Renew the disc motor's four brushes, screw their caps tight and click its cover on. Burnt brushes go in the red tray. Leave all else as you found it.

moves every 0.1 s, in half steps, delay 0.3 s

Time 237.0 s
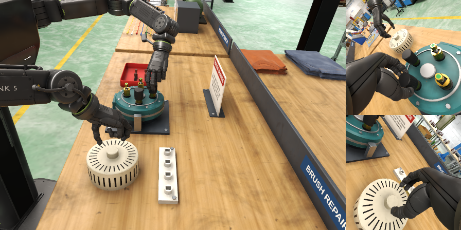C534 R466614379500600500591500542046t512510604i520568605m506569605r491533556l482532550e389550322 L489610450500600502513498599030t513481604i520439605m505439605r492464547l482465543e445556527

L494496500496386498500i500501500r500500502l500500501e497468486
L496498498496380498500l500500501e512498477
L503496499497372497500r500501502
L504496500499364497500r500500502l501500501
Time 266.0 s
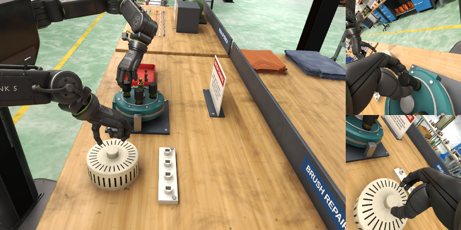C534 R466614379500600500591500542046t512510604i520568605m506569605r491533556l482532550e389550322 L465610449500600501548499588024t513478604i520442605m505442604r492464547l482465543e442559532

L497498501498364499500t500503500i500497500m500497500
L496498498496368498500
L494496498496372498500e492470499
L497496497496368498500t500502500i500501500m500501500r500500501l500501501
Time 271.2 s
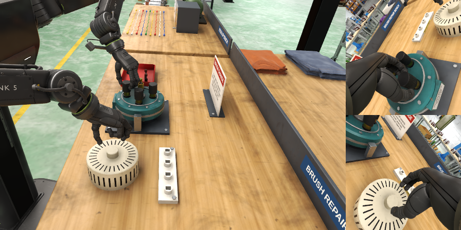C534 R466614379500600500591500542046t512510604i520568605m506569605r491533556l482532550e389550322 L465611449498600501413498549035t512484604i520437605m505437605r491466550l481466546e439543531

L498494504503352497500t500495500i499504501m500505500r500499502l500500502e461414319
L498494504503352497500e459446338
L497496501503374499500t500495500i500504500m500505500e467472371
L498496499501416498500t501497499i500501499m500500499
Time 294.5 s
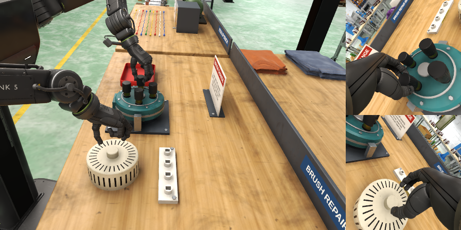C534 R466614379500600500591500542046t512510604i520568605m506569605r491533556l482532550e390549322 L476610461498600501414498551023t515478604i520443605m505443605r492464547l482465543e433542539

L499498502496636500500t500474490
L499498502496642500500
L498498499495646502500e562544430
L498498499495622502500t500487496i499508498m500506498
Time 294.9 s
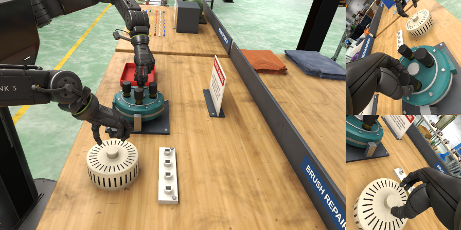C534 R466614379500600500591500542046t512510604i520568605m506569605r491533556l482532550e389549322 L476610461500600503472497596023t515477604i520442605m505443605r492464547l482465543e431550544

L497498501497578503500t501500500i500501500m500501500
L497498501t501501500i500499500m500499500
Lt500501500i500499500m500499500
L497498501500478500500t500502500i500498500m500498500
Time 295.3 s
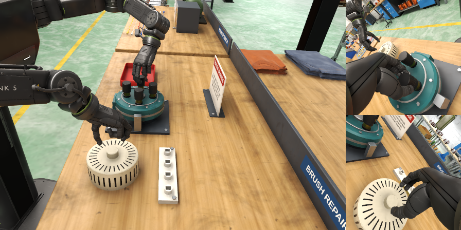C534 R466614379500600500591500542046t512510604i520568605m506569605r491533556l482532550e389549322 L477610461500600501545499589024t514478604i520442606m505442605r492464547l482465543e440558536

L497500501500432500500t500502500i500498500m500498500e470484542
L497500501500390500500t499506500i500496500m500495500r500501503l500500502
L497498503501366498500t498504500i499498500m500497500l500501503
L496496500499360497500r500502506l500502505e449450548
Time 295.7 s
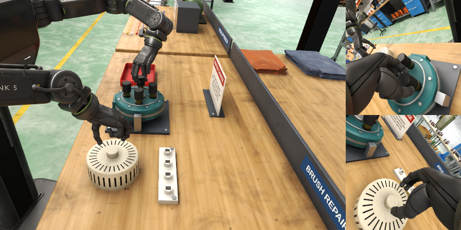C534 R466614379500600500591500542046t512510604i520568605m506569605r491533556l482532550e389549322 L477610461500600500548500588029t515480604i521439606m505440606r492464547l482465543e441558534

L496496498496364498500
L495496496496370498500r500500503l500500502e479468513
L495498496496366498500r500500502l501500501e501494498
L499496497497360497500r500500502l501500501
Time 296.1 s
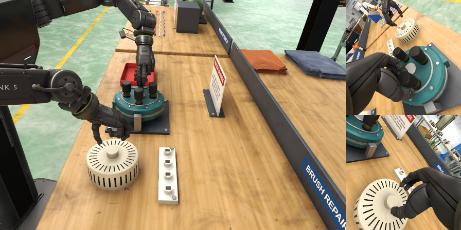C534 R466614379500600500591500542046t512510604i520568605m506569605r491533556l482532550e389549322 L477610461500600503486497599036t514484604i520437606m505436606r492465551l482466546e433553543

L501494498497354497500e539486447
L502494496498354495500l500500502e551456413
L502496496500354496500e552420376
L501496498502354496500l500500501e541390344
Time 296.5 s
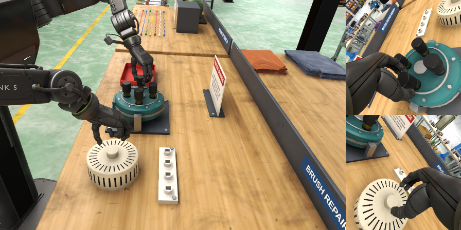C534 R466614379500600500591500542046t512510604i520568605m506569605r491533556l482532550e390549322 L476610461498600502415498553036t513484604i520437606m505436606r492466555l482467549e432549544

L499496502503352497500e522380323
L498496504503352497500t499496500i500505500m500505500e503388312
L498496504505352498500t499495500i500506500m500506500e487408313
L499494502503366499500i500506500m500506500e481434334
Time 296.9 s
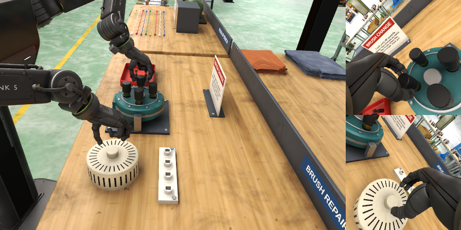C534 R466614379500600500591500542046t512510604i520568605m506569605r491533556l482532550e390549322 L476610460498600499404498474036t513484604i520437606m505436606r492466555l482467550e440539527

L498492499503406499500t500499500i500502499m500501499
L498494499501464498500t502491498i500505498m500504498r500500499l500500499
L499498502500538500500t502481494i499509497m500508496r500500497l501500498e486482503
L498498504500594500500t503475491i498513496m500512495e485484552
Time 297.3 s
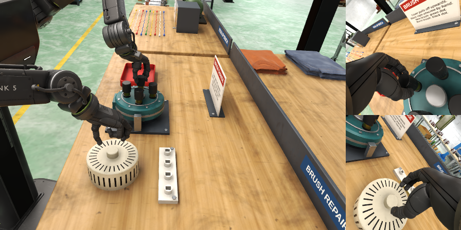C534 R466614379500600500591500542046t512510604i520568605m506569605r491533556l482532550e389549322 L476610461500600500452499412027t512482605i520442606m505442606r492466555l482467550e439522498

L497498503500628500500l501500498e487494594
L497498503500642500500t502475491i499512496m500511496r500500498l500500498e498532644
L497498501500646500500r500500498e504574682
L497498501500648500500t501476492i499512497r500500498l500500498e500614697
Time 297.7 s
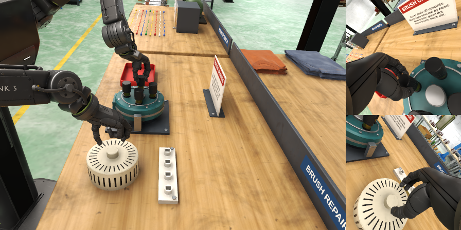C534 R466614379500600500591500542046t512510604i520568605m506569605r491533556l482532550e389549322 L477610460500600500443500418024t513480604i520444605m505443604r492466553l482467548e437519495

L497498503498646499500t500478493i498511497m500510496r500500498e484636688
L498498504499644497500t500481494i498509497m500509497r500500498l501499498e470634659
L498500506499640497500t500486496i499508498m500507498r500500498
L498500506499636497500t499490498i499506499m500505499r500499498l500499498
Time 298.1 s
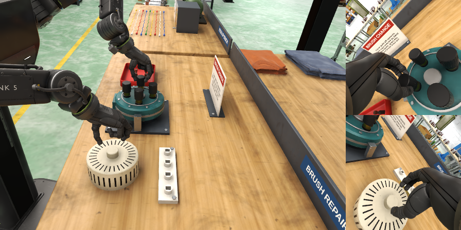C534 R466614379500600500591500542046t512510604i520568605m506569605r491533556l482532550e390549322 L476610460498600500400498497023t513479604i520444605m505443605r492466551l482467546e437527521

L500500504498632499500t499491498i499506499
L501500503496628500500t499489497i498508498m500507498
L503500503496630500500t500488497i499509498m499508498r499499499l500499499
L501500503496638500500t500484495i499511497m499510496
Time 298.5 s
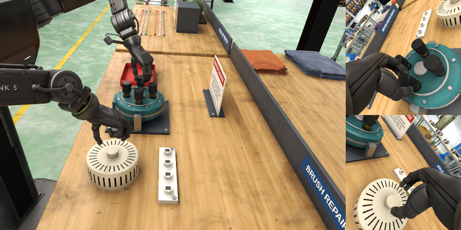C534 R466614379500600500591500542046t512510604i520568605m506569605r491533556l482532550e389549322 L476610460499600502422498562024t513478604i521443605m505442605r492466548l482466544e432544542

L499498502495644502500t500478493i498514496m499512496r500499499
L500498500495646502500t499481494i498513496m500511496
L500498500495614502500t500492498i499506499m500505499e553526431
Lt500501500i500499500m501500500
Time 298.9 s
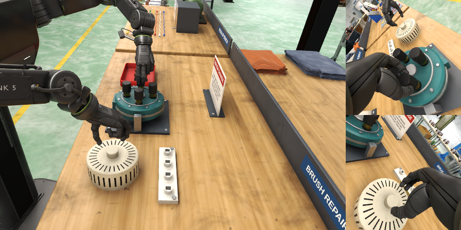C534 R465614379500600500591500542046t512510604i520568605m506569605r491533556l482532550e389549322 L476610461500600503485498599023t514478604i521442605m505442605r491465547l482465543e433552543

L497498501499496502500t500501500m500499500
L497500503502430501500t499502500i500498500m500498500
L497500503500384500500t499502500i500498500m500498500e450474563
L497498503500364500500t500504500i500497500m500496500
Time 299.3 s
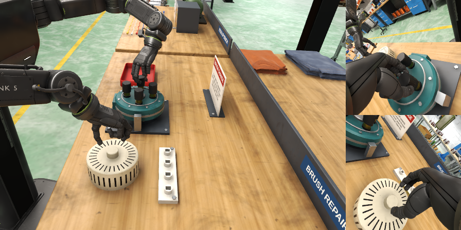C534 R466614379500600500591500542046t512510604i520568605m506569605r491533556l482532550e390549322 L477610461501600500551500586026t515479604i521441606m505441605r492464547l482465543e441558534

L496496500498360499500t500503500i500497500
L494496498496366498500
L495496496496370498500m500500499e483472510
L495496496496370498500i499500500m500501500r500501503l500502502e505496493
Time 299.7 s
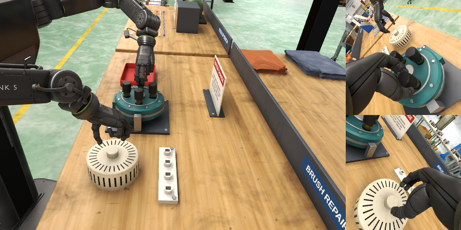C534 R466614379500600500591500542046t512510604i520568605m506569605r491533556l482532550e389549322 L477610461500600502491498600032t514482604i521437606m505438605r492464547l482465543e435554542

L499496497497364497500t499501500l500502504
L503494497497358497500r500501506l500501503e543482440
L503494497498354495500m501500500l500500502e552452407
L502496496500354496500i500501500r500500502l500500501e551416372
